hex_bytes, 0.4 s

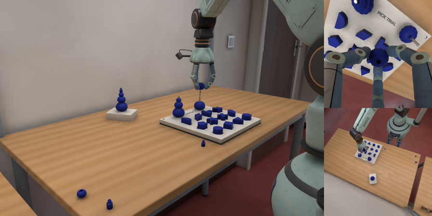R 155 218 1043, 0 100 -1, 67 1 74, 29, tips 0 -22 146, 21 12 146, -18 10 147. Base. Camera 365, 0 29 96, 100 0 0

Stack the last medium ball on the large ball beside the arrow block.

A0EAE0852800800800E68800800800800800800800800800800800800
